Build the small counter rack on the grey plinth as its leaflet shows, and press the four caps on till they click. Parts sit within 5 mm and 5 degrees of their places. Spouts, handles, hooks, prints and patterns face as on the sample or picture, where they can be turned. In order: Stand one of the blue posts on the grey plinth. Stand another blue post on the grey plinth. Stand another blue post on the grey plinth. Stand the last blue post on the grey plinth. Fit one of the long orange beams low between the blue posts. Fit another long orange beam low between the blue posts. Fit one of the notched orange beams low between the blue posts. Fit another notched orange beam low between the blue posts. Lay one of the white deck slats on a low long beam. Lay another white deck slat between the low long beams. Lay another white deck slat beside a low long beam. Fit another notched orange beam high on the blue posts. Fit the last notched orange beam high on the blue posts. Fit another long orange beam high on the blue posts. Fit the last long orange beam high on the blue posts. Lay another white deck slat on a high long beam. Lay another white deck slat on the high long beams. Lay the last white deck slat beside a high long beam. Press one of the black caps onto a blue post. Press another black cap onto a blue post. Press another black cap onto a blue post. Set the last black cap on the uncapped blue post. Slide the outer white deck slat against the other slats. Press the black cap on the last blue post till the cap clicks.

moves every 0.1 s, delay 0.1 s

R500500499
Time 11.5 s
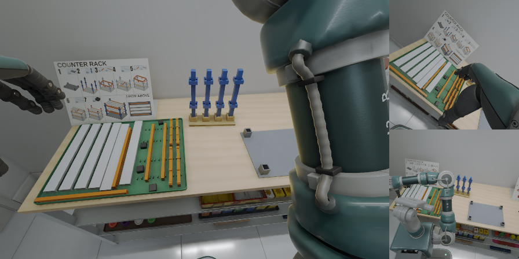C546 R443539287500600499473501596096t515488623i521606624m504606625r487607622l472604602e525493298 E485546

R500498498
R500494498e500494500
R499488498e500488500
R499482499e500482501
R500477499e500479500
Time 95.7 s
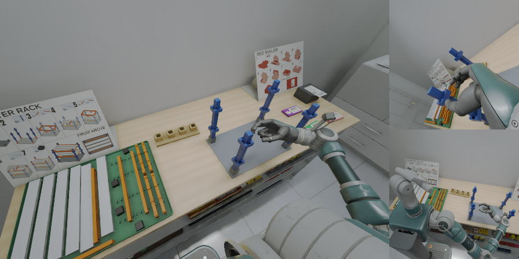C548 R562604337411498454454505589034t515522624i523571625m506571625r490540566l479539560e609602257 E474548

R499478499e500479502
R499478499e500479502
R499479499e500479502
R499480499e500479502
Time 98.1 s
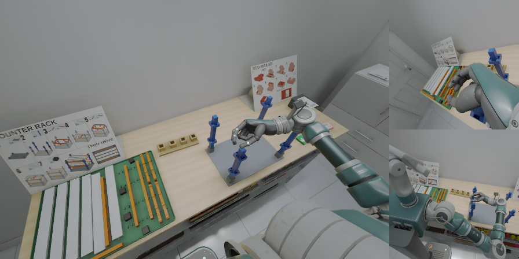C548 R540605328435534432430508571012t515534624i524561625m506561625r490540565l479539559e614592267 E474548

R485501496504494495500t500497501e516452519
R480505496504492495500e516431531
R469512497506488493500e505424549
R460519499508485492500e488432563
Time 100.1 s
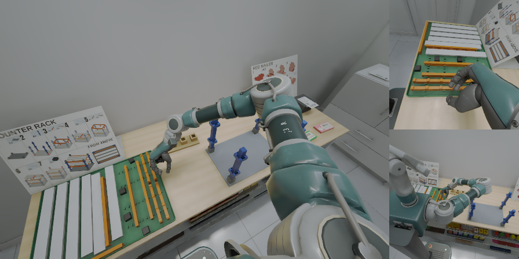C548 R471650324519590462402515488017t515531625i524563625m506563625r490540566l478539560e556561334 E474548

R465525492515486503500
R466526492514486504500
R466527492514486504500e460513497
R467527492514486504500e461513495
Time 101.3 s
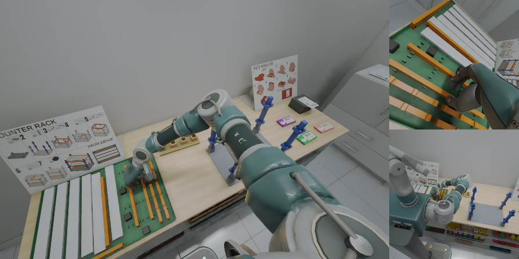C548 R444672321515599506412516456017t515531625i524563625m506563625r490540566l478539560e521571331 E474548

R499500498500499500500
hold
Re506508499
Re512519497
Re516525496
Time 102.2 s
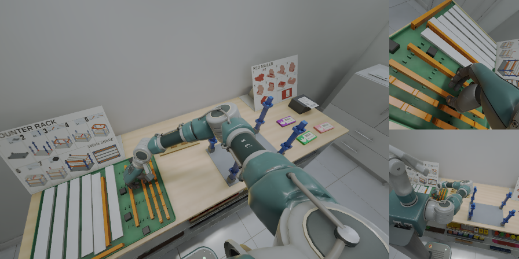C548 R444672320515599506412516456017t515531625i524563625m506563625r490540566l478539560e528582329 E474548

Re510526489
hold
R500500499
hold
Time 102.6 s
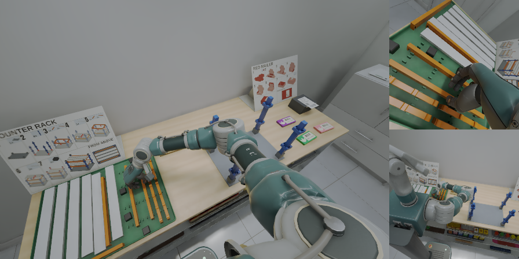C548 R444673320515599506412516456017t515531625i524563625m506563625r490540566l478539560e532592326 E474548

hold
hold
R501503497
R503507496
R504514497
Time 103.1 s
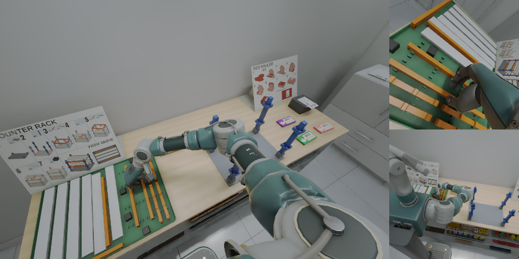C548 R445674320515599506412516456017t515531625i524563625m506563625r490540566l478539560e533593326 E474548

R503518498
R501518498
R499514498
R499508498
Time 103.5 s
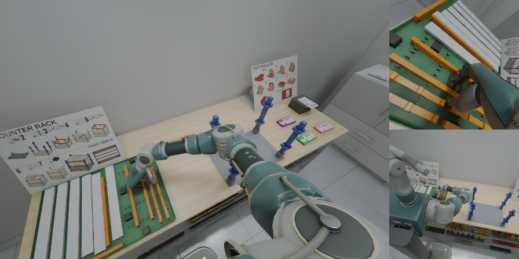C548 R446681320515599506412516455017t515531625i524563625m506563625r490540566l478539560e532596323 E474548

hold
hold
Rt500504500i500498501m500498501
Rt500506500i500496501m500496501
Rt500506500i500495500m500495500
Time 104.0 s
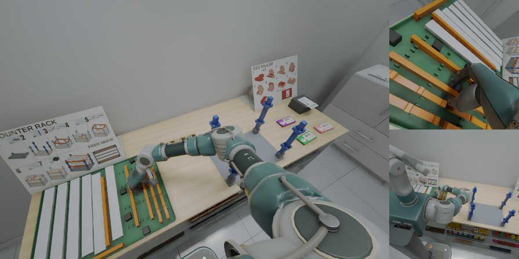C548 R445682320515599506412516455014t515533625i524562626m506562626r490540566l478539560e532597323 E474548

Rt500501500i500493500m500494500
Rt500504499i500496499m500497499
Rt501513495i499494497m500495497r500500498l501501498
Rt502522492i498492496m500492495r500500497
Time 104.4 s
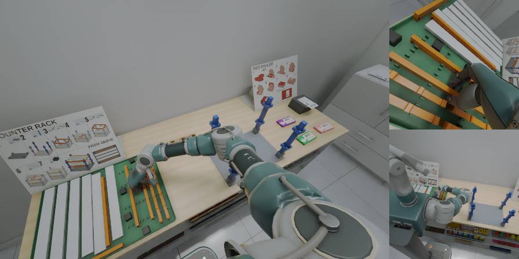C548 R445682320515599506412516455009t515534625i524558626m506558626r490540566l478539560e532597323 E474548

Rt502523491i498490496m499491495r500500497l501500497
R500499499i498489496m499490495r500500497l500500497
R500497499r500500497
R499493499r500500497l500500498
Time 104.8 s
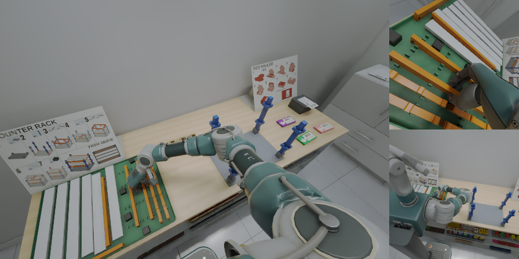C548 R446682320515599506412516455007t515537624i524558626m506558625r490540563l479539556e532597323 E474548

R499487499r500500497l501501498
R500481499
R500476498r500501497l500501498
R500474498
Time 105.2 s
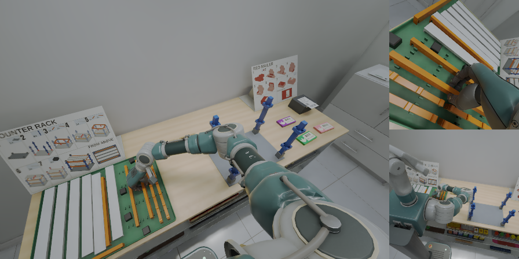C548 R446678320515599506412516456007t515537624i524558626m506558625r490540559l479540554e533595324 E474548

R499482498
R499492499t503521492r500501499l500501498
hold
hold
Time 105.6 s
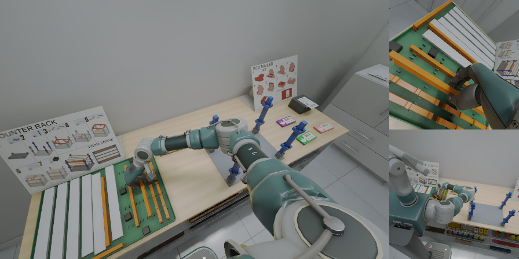C548 R446671320515599506412516456007t515537624i524558626m506558625r490541557l478541551e534592326 E474548

Rr499501499
hold
R500499498
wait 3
R502493499
R506486501500502500500
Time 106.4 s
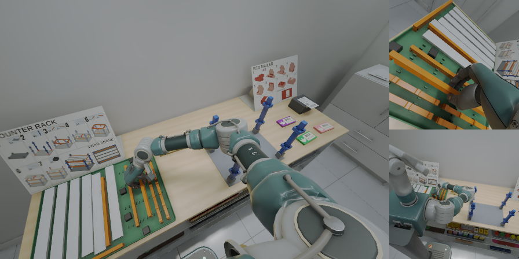C548 R446671320515599506412516456007t515537624i524558626m506558625r490542556l478542551e534592326 E474548

R517477507500506500500
R528471513500510500500
R536465517500513501500e544478507
R539462518500514501500e547474505
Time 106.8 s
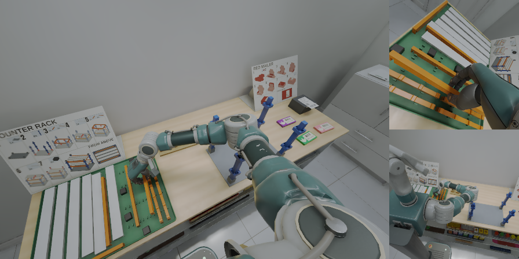C548 R454661324515599505408516464007t515537624i524558626m506558625r490542556l478542551e548585329 E474548

R540460519500514501500
R540461519500514501500
R540461519500515501500
R540461518500515500500
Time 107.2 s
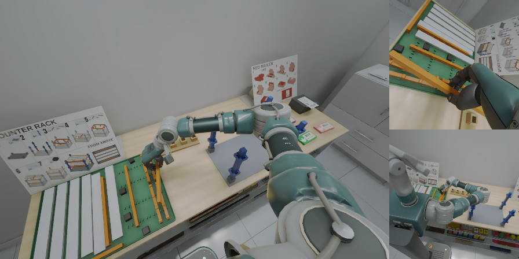C548 R470645332513599502402514484007t515537624i524558626m506558625r490542556l478542551e567575328 E474548

R540461518500514500500
R540461519500514501500
R540461519500515501500
R540461519500515501500
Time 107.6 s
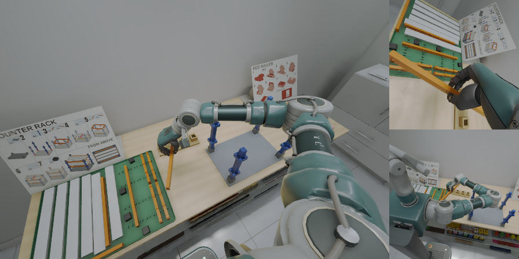C548 R486630340512599500401512505007t515537624i524558626m506558625r490542556l478542551e584567322 E474548

R540462519500514500500e533478480
R539461519500514500500
R537464517500514500500
R535469516500513501500
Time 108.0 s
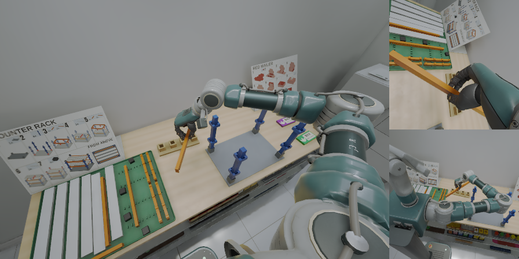C548 R502614348511599498404511525007t515537624i524558626m506558625r490542556l478542551e597559314 E474548

R530478514501511501500
R527488512501510500500
R531496514500511500500
R540500519500514500500
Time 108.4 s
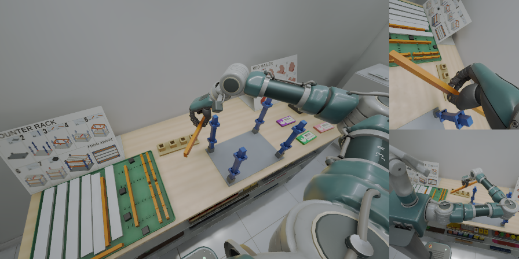C548 R513607354509600497408510539007t515537624i524558626m506558625r490542556l478542551e602557309 E474548

R548503522501517501500
R552505523501519501500
R553507524501519501500
R552509525501519500500
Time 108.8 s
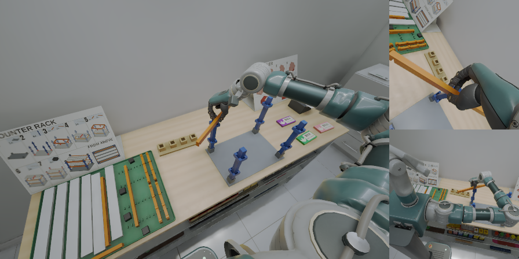C548 R531608363507600495419509558007t515537624i524558626m506558625r490542556l478542551e610555299 E474548

R551511524501519500500
R550512524501518500500
R549516522502518501500
R545522520502517500500
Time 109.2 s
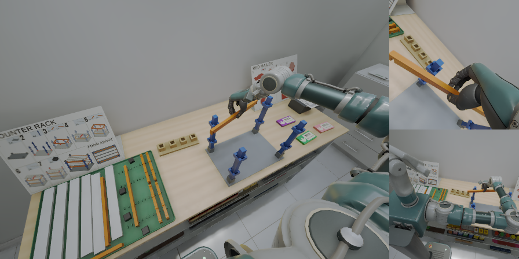C548 R552613374505600495437508578007t515537624i524558626m506558625r490542556l478542551e614554293 E474548

R534535515501513500500
R521546510501508500500i497488495r500501500
R511551506501504500500
R505548504501502500500
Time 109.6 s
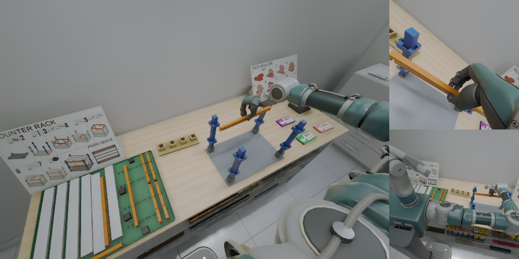C548 R567626381503600495453506588007t515537624i524558626m506558625r490542556l478542551e613554293 E474548

R499540506500501500500
R495531508
R494521509e489507517
R495514506
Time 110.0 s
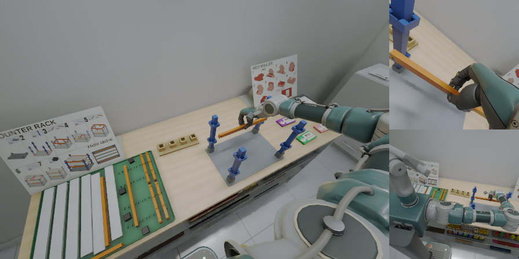C548 R568644384503600495455506589007t515537624i523558625m506558625r490543556l478542551e610559298 E474548

R497505503
R498502499
hold
hold
